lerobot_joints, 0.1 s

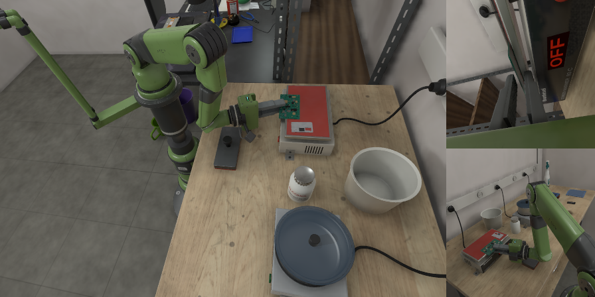R joints -12 65 134 81 126 -149, 345 264 82, 42 91 0, 0 0 -100, 14. Camera 713 -138 616, -54 25 -80, 57 81 -12
{"j1.pos": -11.7, "j2.pos": 64.6, "j3.pos": 133.8, "j4.pos": 80.9, "j5.pos": 125.9, "j6.pos": -149.2, "grip.pos": 13}

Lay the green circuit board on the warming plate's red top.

{"j1.pos": -8.6, "j2.pos": 64.4, "j3.pos": 136.1, "j4.pos": 77.5, "j5.pos": 126.1, "j6.pos": -151.7, "grip.pos": 13}
